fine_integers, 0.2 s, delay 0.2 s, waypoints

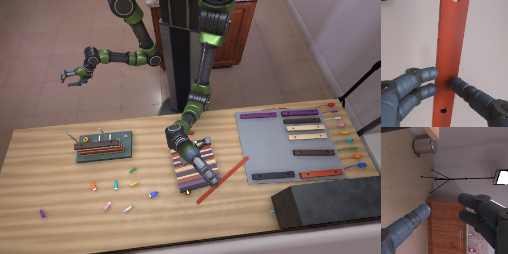R 359 -551 968, 62 -74 -26, 17 -20 97, 34, tips 0 -26 146, 12 25 146, -12 25 146. L 722 404 1262, 53 85 -2, 20 -10 98, 14, tips 0 15 143, 12 -16 145, -12 -16 145. Base. Camera 899 387 1923, -45 -15 -88, -32 95 0
35921,-55137,96779,17475,6410,4869,3432,0,-2649,14575,1152,2494,14647,-1151,2494,14647,72213,40424,126181,8000,19355,20134,1436,0,1510,14335,1151,-1634,14537,-1151,-1638,14549,0,0,0

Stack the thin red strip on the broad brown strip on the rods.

35911,-55160,96771,17464,6411,4881,3403,0,-2614,14491,1152,2449,14592,-1151,2449,14592,73252,25604,124167,8313,21904,18081,6,0,-1291,12635,1152,320,13791,-1151,221,13865,-15,25,3
